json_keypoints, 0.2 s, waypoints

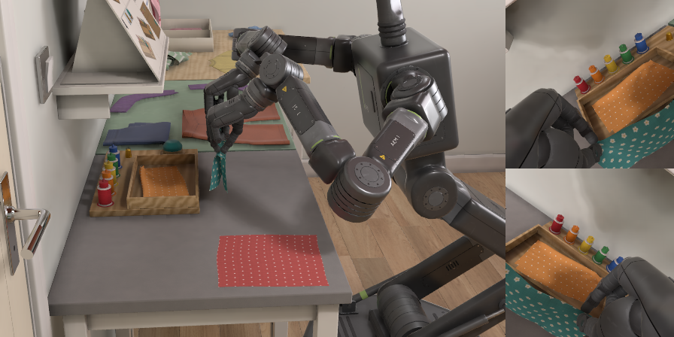R 494 35 922, 11 15 -98, 99 8 12, 0, tips 16 39 124, 16 54 124, 7 45 65, -10 43 58, -21 41 52. L 497 198 922, 10 -15 -98, -99 10 -12, 0, tips 16 -41 123, 16 -55 124, 7 -45 63, -10 -43 56, -22 -42 51. Base. Camera 580 1683 1478, -9 -92 -38, -99 10 0
{"right": {"points": [481.5, 17.0, 1039.5, 484.3, 34.4, 920.3, 504.1, 35.9, 922.7], "thumb": [15.5, 39.2, 123.6], "index": [16.5, 53.7, 124.5], "middle": [6.9, 44.9, 64.7], "ring": [-9.8, 42.6, 57.7], "little": [-21.4, 40.8, 52.3]}, "left": {"points": [484.6, 215.6, 1040.5, 487.1, 199.1, 921.3, 506.8, 197.1, 923.6], "thumb": [15.8, -41.0, 122.7], "index": [16.4, -55.4, 123.6], "middle": [6.7, -44.8, 63.1], "ring": [-9.8, -42.9, 56.0], "little": [-22.1, -41.6, 50.7]}, "base": [0.0, 0.0, 0.000]}

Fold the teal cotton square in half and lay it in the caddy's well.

{"right": {"points": [499.0, 3.9, 1039.3, 501.8, 21.2, 920.1, 521.6, 22.7, 922.5], "thumb": [15.7, 42.9, 122.5], "index": [17.5, 50.6, 123.4], "middle": [6.9, 44.9, 64.8], "ring": [-9.9, 42.6, 57.7], "little": [-21.1, 40.8, 52.3]}, "left": {"points": [501.1, 202.2, 1040.2, 503.7, 185.6, 920.9, 523.4, 183.7, 923.3], "thumb": [16.1, -49.0, 119.9], "index": [17.6, -47.0, 120.4], "middle": [6.6, -44.5, 63.8], "ring": [-9.9, -42.4, 56.2], "little": [-21.7, -41.4, 51.0]}}
